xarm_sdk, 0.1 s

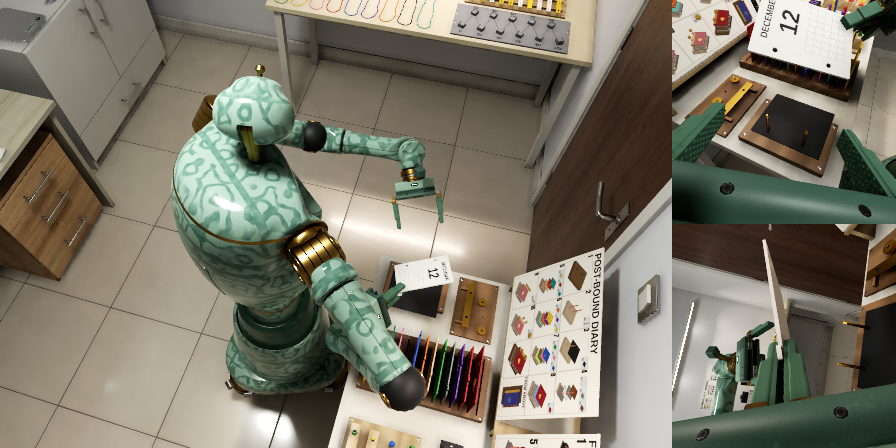R 257 -307 211, 98 17 -9, 0 -47 -88, 3. L 433 -167 200, -38 -81 -45, -85 49 -18, 110. Base. Camera -187 -711 1521, 27 44 -86, 84 -55 -2
right.set_servo_cartesian([257.3, -307.2, 211.3, -95.7, -27.4, -77.5])
right.set_gripper_position(23)
left.set_servo_cartesian([433.2, -167.2, 200.2, -158.3, -61.1, -139.4])
left.set_gripper_position(850)
base.move(0.0, 0.0, 0.0)

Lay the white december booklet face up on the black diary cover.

right.set_servo_cartesian([275.6, -277.9, 189.1, -93.5, -17.0, -86.6])
right.set_gripper_position(0)
left.set_servo_cartesian([433.2, -167.1, 200.2, -158.3, -61.2, -139.4])
base.move(-0.1, 0.0, 0.0)
